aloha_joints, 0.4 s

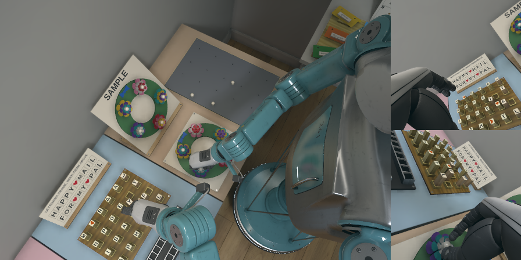R joints 27 4 -61 95 -5 -78 49, 407 50 51, 0 0 -100, 97 26 0, 5, tips 15 32 125, 16 62 126, 6 44 71. L joints 64 57 -51 124 52 -90 55, 473 250 303, 0 0 -100, -100 0 0, 96, tips 15 12 123, 21 -106 124, 4 -106 125. Torso joints 390. Base. Camera 344 286 1092, 11 -33 -94, -97 -25 -2
[1.116, 0.987, -0.888, 2.159, 0.907, -1.563, 0.960, 1.00, 0.015, 0.012, 0.123, 0.021, -0.106, 0.124, 0.004, -0.106, 0.125, 0.477, 0.066, -1.065, 1.656, -0.085, -1.355, 0.850, 0.06, 0.015, 0.032, 0.125, 0.016, 0.062, 0.126, 0.006, 0.044, 0.071, 0.390, 0.000, 0.000, 0.000]

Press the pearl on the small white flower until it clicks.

[1.116, 0.987, -0.888, 2.159, 0.907, -1.563, 0.960, 1.00, 0.015, 0.012, 0.123, 0.021, -0.106, 0.124, 0.004, -0.106, 0.125, 0.507, 0.043, -1.048, 1.624, -0.065, -1.356, 0.833, 0.16, 0.015, 0.025, 0.125, 0.015, 0.069, 0.126, 0.006, 0.044, 0.074, 0.390, 0.000, 0.000, 0.000]
